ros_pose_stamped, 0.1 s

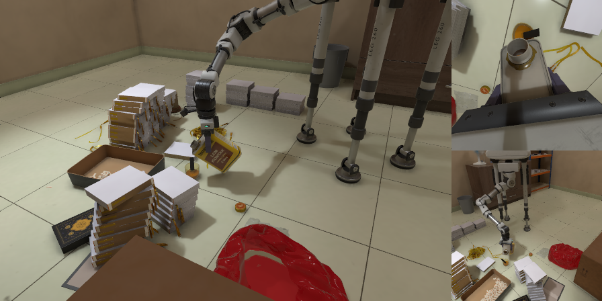R 664 -13 153, 1 0 -100, -18 -98 0, 71. Camera 859 970 720, -22 -83 -51, -96 28 -2
pose: {position: {x: 0.6638, y: -0.0135, z: 0.1529}, orientation: {x: 0.996, y: -0.090, z: 0.006, w: 0.000}}
gripper: {position: 0.0709}

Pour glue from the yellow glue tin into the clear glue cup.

pose: {position: {x: 0.6650, y: -0.0135, z: 0.1517}, orientation: {x: 0.995, y: -0.091, z: -0.048, w: -0.006}}
gripper: {position: 0.0608}
